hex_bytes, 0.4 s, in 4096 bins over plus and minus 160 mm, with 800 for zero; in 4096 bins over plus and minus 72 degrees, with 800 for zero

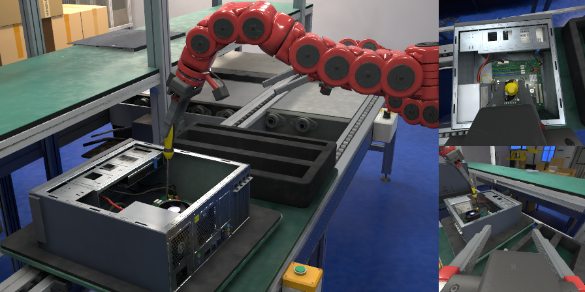R 143 392 1376, -91 32 -28, -28 4 96, 80. L -118 400 1072, -38 91 20, 47 1 88, 23. Camera 1518, -1 38 92, 100 1 0

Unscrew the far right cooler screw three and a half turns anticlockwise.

8027FA7FF8008008000008588748877FE7FE814FFF
